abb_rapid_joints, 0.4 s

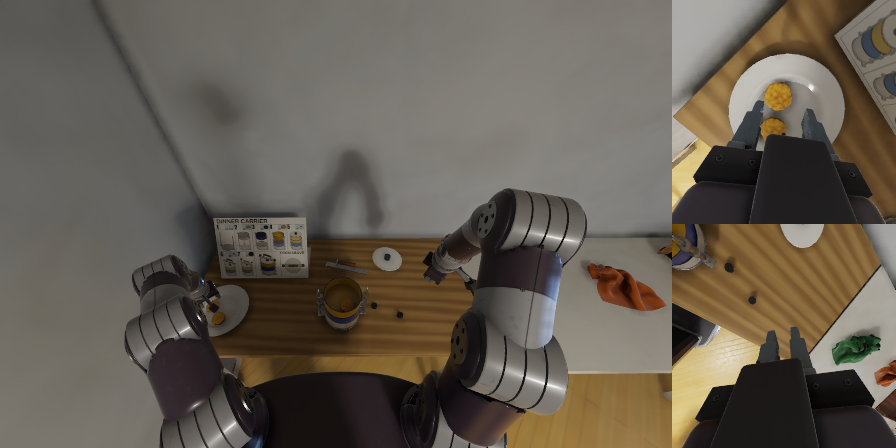R joints 20 17 22 113 2 11 -71, 438 -324 313, 28 -10 -95, 71 -65 28, 20. L joints 38 66 25 60 1 11 0, 481 514 86, 24 18 -95, 63 -78 1, 56. Torso joints 894. Base. Camera 25 1 954, 72 -1 -70, -2 -100 0
T_ROB_R: MoveAbsJ [20.2,17.5,22.0,112.5,2.0,10.6,-70.7], vmax, fine, tool0;
T_ROB_R: g_MoveTo 19.8;
T_ROB_L: MoveAbsJ [37.8,66.3,25.0,60.2,1.4,10.9,-0.3], vmax, fine, tool0;
T_ROB_L: g_MoveTo 55.9;
Set_torso [894.0];
Set_base [0.0,0.0,0.0];

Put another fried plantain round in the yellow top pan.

T_ROB_R: MoveAbsJ [20.2,17.5,22.0,112.5,1.7,10.6,-70.4], vmax, fine, tool0;
T_ROB_L: MoveAbsJ [38.6,69.9,23.9,57.2,1.3,10.9,-1.2], vmax, fine, tool0;
